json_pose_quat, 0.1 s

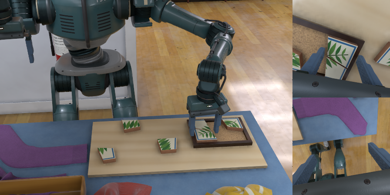R 366 -226 270, 0 0 -100, 0 -100 0, 110. L 515 334 49, 1 0 -100, 1 -100 0, 68. Base. Camera 1341 16 738, -83 14 -55, 17 99 -1
{"right": {"position": [0.366, -0.226, 0.270], "rotation": [0.000, -1.000, 0.000, 0.000], "gripper": 0.110}, "left": {"position": [0.515, 0.334, 0.049], "rotation": [0.001, 1.000, 0.004, 0.003], "gripper": 0.068}, "base": [0.000, 0.000, 0.000]}

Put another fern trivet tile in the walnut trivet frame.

{"left": {"position": [0.520, 0.309, 0.063], "rotation": [0.001, 1.000, -0.009, 0.003]}}
